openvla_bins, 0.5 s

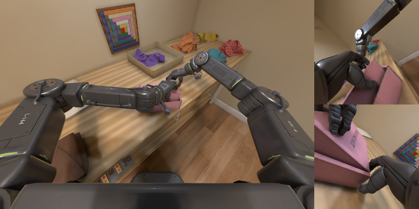R 96 -118 633, -19 65 74, -96 -28 0, 45, tips 13 11 105, 20 68 105, 6 68 105, -8 34 55, -18 33 50. L 72 -54 512, 30 23 93, -52 85 -4, 47, tips 15 -9 105, 20 -70 105, 6 -67 105, -8 -34 53, -18 -33 48. Base. Head 0 52. Camera 1279, 0 -61 -79

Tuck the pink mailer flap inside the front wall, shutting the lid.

128 128 128 128 128 128 140 128 128 128 128 128 128 128 128 128 128 128 128 128 128 128 129 142 122 99 109 142 104 128 128 128 128 129 128 128 129 128 127 127 125 128 127 126 128 128 128 128 128
